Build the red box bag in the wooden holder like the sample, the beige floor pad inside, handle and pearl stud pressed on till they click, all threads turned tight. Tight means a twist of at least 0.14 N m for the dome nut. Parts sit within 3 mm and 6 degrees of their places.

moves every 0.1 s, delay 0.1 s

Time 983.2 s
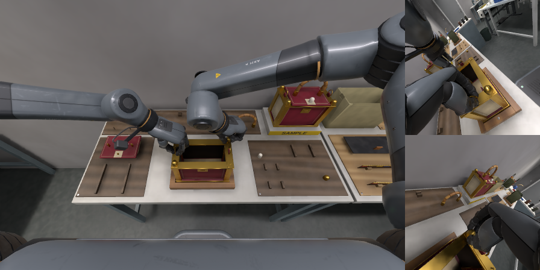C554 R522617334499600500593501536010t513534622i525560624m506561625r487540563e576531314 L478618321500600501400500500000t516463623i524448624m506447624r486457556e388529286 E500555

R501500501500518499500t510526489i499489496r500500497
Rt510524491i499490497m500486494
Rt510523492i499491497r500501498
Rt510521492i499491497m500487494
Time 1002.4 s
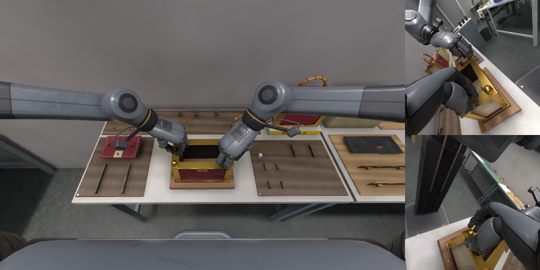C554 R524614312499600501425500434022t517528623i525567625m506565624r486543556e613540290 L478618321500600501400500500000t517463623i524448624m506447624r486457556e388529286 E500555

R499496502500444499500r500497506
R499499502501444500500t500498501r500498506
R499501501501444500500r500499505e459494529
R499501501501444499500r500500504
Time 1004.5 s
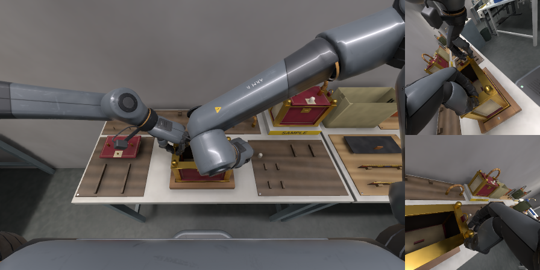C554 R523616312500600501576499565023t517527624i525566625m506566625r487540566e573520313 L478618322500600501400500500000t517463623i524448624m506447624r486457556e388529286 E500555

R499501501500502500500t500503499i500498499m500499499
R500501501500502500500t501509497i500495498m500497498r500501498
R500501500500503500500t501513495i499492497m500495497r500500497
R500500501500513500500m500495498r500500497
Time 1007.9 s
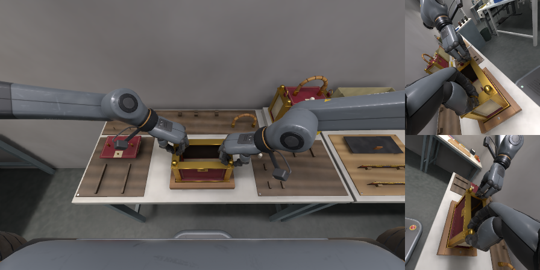C554 R524616312500600501407500537012t517534623i525564625m506561624r486542556e617523278 L478618322500600501400500500000t517463623i524448624m506447624r486457556e388529286 E500555

R500500501501473500500t500498499i500502499m500502499
R500500501501464500500t500498500i500502500m500503500
R500500501500456500500t500497500i500504500m500504500
R500499502499450501500i500503500m500503500
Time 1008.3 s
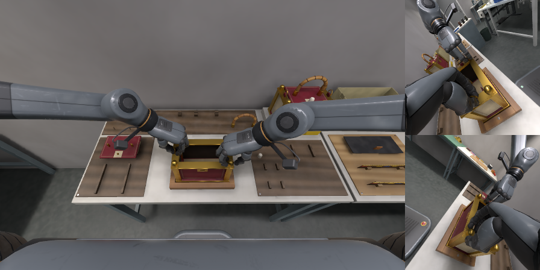C554 R524616312501600501400501502017t517531623i525566625m506564624r486542556e617529280 L478618322500600501400500500000t517463623i524448624m506447624r486457556e388529286 E500555

R500496503500447501500t500498500m500501500r500500501
R499494502500445500500t500498500i500499500r500499505
R499494502500444500500t500498500i500499500
R499496502500444500500t500498500m500501500r500499505e461500537
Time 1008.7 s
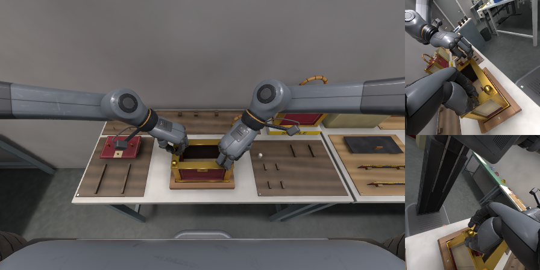C554 R524614312499600501427500431023t517529623i525569625m506566624r487542558e609535293 L478618321500600501400500500000t517463623i524448624m506447624r486457556e388529286 E500555

R499499502501444499500r500499505e461498533
R499500501501444499500r500499505
R500501501501444499500
R500502501501444499500
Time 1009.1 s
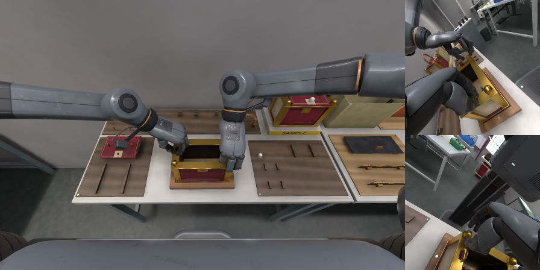C554 R523613312498600500501500400024t517527623i525568625m506567624r487540565e594536307 L478618321500600501400500500000t517463623i524448624m506447624r486457556e388529286 E500555

R500504501501444499500e462491516
R500505501501444499500
R500506501501444499500
R500506501501444499500
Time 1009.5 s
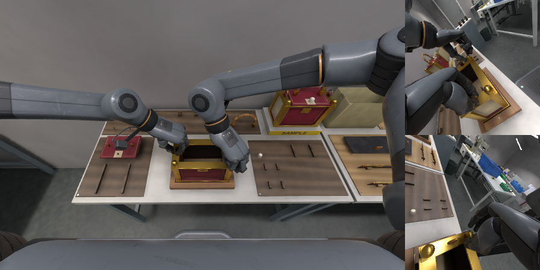C554 R523614312499600499575500434025t517527623i525568625m506567624r487540566e579533314 L478618321500600501400500500000t517463623i524448624m506447624r486457556e388529286 E500555

R500504500501444500500
R500502500501444500500e489480499
R500501500501445500500
R500500500500452500500
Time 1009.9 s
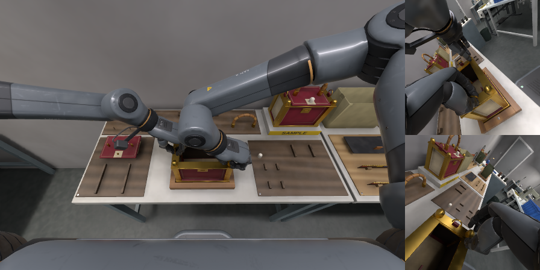C554 R523616312500600500599500511025t517527623i525568625m506567624r487540566e572528315 L478618321500600501400500500000t517463623i524448624m506447624r486457556e388529286 E500555

R500500500500461500500
R500500501500475500500
hold
R500500501
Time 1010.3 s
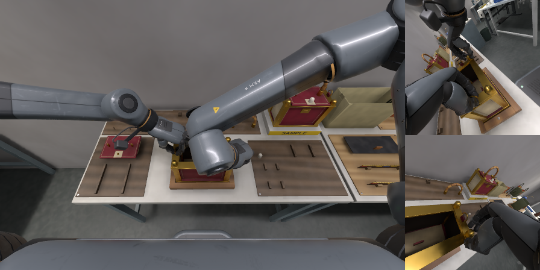C554 R523616312500600501577499564025t517527623i525568625m506567624r487540566e573521313 L478618322500600501400500500000t517463623i524448624m506447624r486457556e388529286 E500555

hold
R500500501500500500500i500498500
Rt500504501i499494500m500496501
R499501500500501500500 Lt507463480
R498501500500502500500t500505500i500495500m500495500
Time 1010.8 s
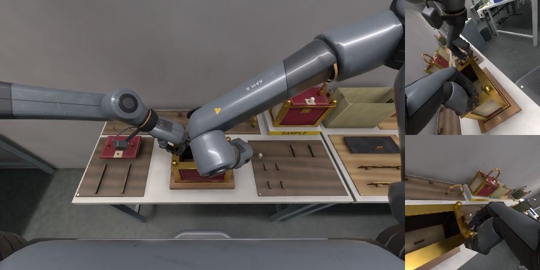C554 R523616312500600501576499565022t517527624i525565625m506567624r487540566e573521313 L478618322500600501400500500000t517463623i524448624m506447624r486457556e388529286 E500555

R499500500500502500500t500502499i500498499m500499499
R500500500499502500500t501508497i500495498m500497498r500500499
R500500501499502500500t501511497i499493498m500496498r500500497
R500500501500510500500t501509497
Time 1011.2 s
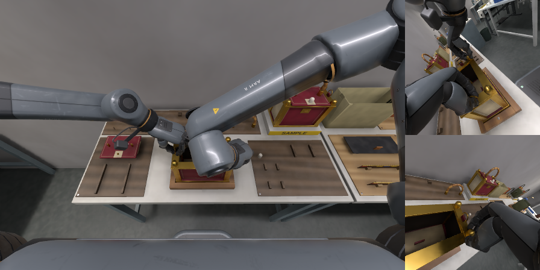C554 R522616311500600501578499563014t517532623i525563625m506563624r487540566e572521313 L478618321500600501400500500000t516463623i524448624m506447624r486457556e388529286 E500555

R500500501500521500500t501513496i499491497m500495498r500500497
R500500501500535500500t502515495i499490497m500494498r500500497
R500500502500547500500t502516495r500500497e498517505
R501500502500553500500t502518494i499489496m500493497r500500497
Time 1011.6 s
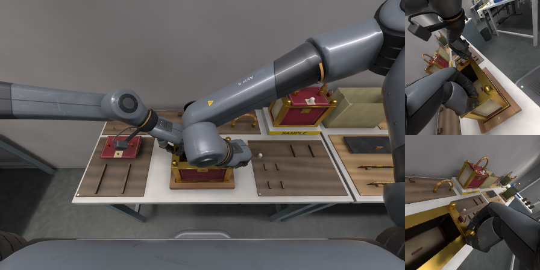C554 R522616312500600501593500537012t517533623i525562625m506561623r487540562e571525314 L478618321500600501400500500000t516463623i524448624m506447624r486457556e388529286 E500555

R501500502500555500500t503519493i499488496r500500497
R502500502500555500500t503520493m500492497
R502500502500555500500i499488496r500501498e519514496
R502500502500555500500t503519493
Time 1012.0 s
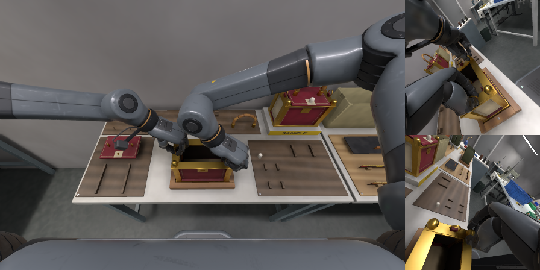C554 R523616312500600501591500458011t516533623i525561625m506560623r487540559e575533315 L478618321500600501400500500000t516463623i524448624m506447624r486457556e388529286 E500555

R502500501500555500500t504518494i499489496m500493497r500501499
R502500501500556500500t504516495i499490497m500494498r500501499
R502501501500556501500t504515495i499491497r500501499e537504481
R502501501500555501500r500501499
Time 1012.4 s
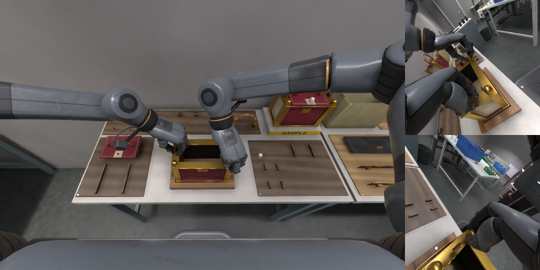C554 R523616312500600500531500405011t516533623i525561625m506561624r487542557e587538311 L478618321500600501400500500000t516463623i524448624m506447624r486457556e388529286 E500555

R502500501500555500500t503513496i499491497m500495498
R502500501500555500500
R502501500501555501500
R502501500501556501500
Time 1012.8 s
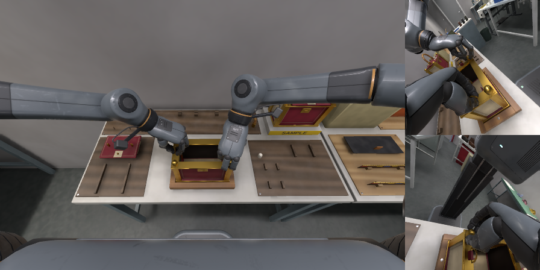C554 R523616312500600500451500413011t516534623i525562625m506561624r486543556e603538300 L478618321500600501400500500000t516463623i524448624m506447624r486457556e388529286 E500555

R502501500501556500500
R502501500501554500500e522483463
R501501500501552500500
R501500501501545500500
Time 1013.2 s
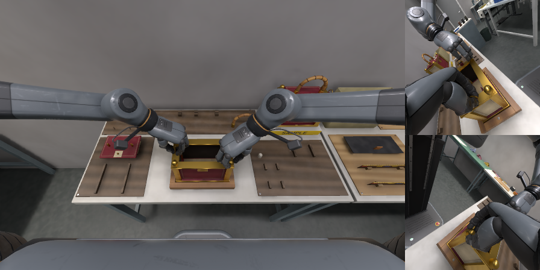C554 R524616312500600500403501477011t517534623i525562625m506561624r486543556e616533284 L478618322500600501400500500000t516463623i524448624m506447624r486457556e388529286 E500555

R501500501501535501500e501479488
R501500501501527501500i499489496m500493497
R501500501501515500500
R501500501501505500500
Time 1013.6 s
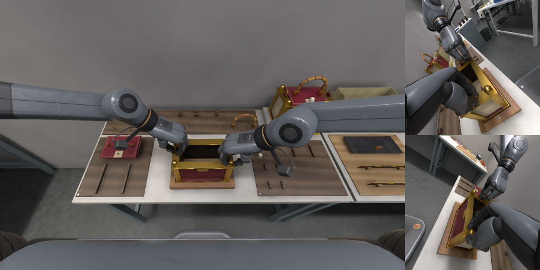C554 R524616312500600500405500532011t518534623i525563625m506561624r486543556e617525278 L478618322500600501400500500000t516463623i524448624m506447624r486457556e388529286 E500555

hold
Rt502514495i499487496m500493497
Rt501511497i499490498m500494498
R500500501501498499500t500504499i500497499m500498499
R499501501501496499500t500499500i500501500m500501500
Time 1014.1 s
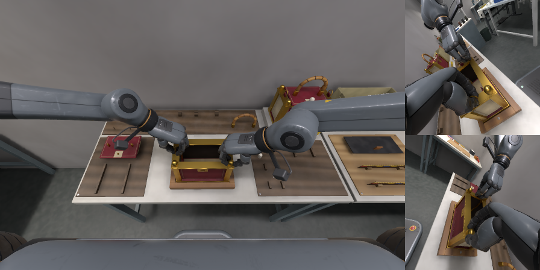C554 R524616312499600500407499537011t518534623i525563625m506561624r486543556e617524278 L478618322500600501400500500000t516463623i524448624m506447624r486457556e388529286 E500555

R499501501501487499500t500499500m500501500
R500500501501478499500t500499500i500502500m500502500
R500501501500468500500t500498500i500503500m500503500
R500501502500459500500t500497500i500503500m500504500
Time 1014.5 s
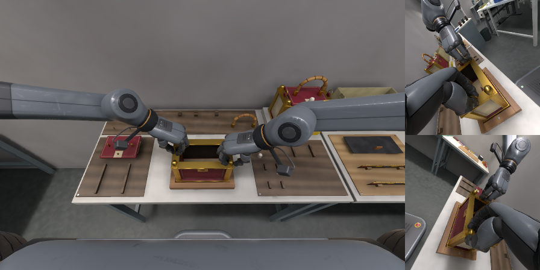C554 R524616312501600501402501521015t518532623i525565625m506562624r486543556e617526279 L478618322500600501400500500000t516463623i524448624m506447624r486457556e388529286 E500555

R500499502500452501500m500504500
R500496502499448501500t500498500m500502500r500500501
R499494502499445501500t500498500i500500499r500499505
R499494502500444500500t499498500
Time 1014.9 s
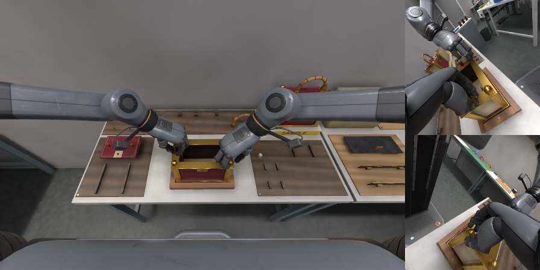C554 R524616312500600501411500455022t518529623i525568625m506567624r486543556e613534288 L478618322500600501400500500000t516463623i524448624m506447624r486457556e388529286 E500555

R499495502500445500500t499498501r500499505
R499498502500445500500t499498500r500499505e462500534
R499500501501444499500t500499500r500499505
R499501501501443499500m500500501 Lt509463480
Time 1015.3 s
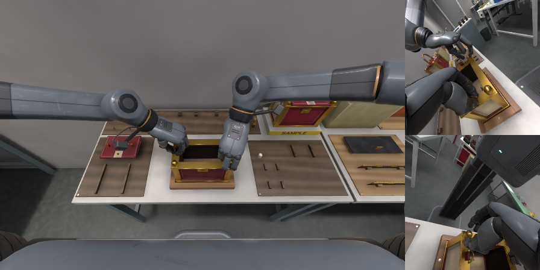C554 R523613312498600500472499404024t517527624i525568624m506567624r487541563e599537303 L478618321500600501400500500000t516463623i524448624m506447624r486457556e388529286 E500555

R499501501501444499500
R500503502501444499500
R500505501501444499500e467488513
R500506501502444499500
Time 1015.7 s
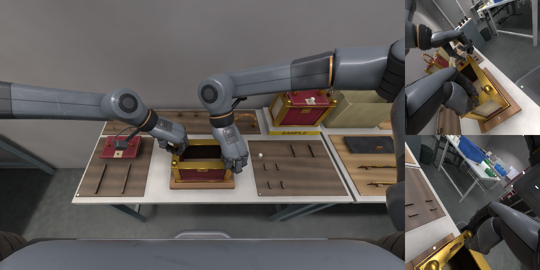C554 R523614312499600499552500415024t517527623i525568624m506567625r487541566e584536312 L478618321500600501400500500000t517463623i524448624m506447624r486457556e388529286 E500555

R500506501502444499500
R500505501501444500500
R500503500500444500500
R500501500500444500500
